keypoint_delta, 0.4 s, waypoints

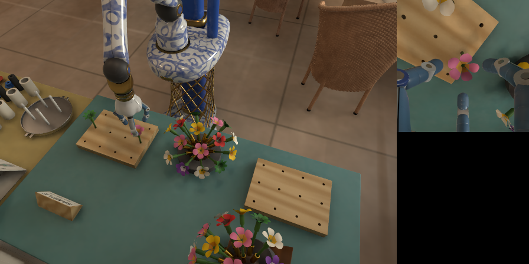R -243 723 567, -1 100 -1, 95 0 -31, 62, tips 0 -39 147, 34 19 147, -33 19 146. Base. Camera 867, -1 81 59, 100 1 0

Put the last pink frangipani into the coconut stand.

R499527499504500498495500501t500501500i499499500m501500500 B500500500
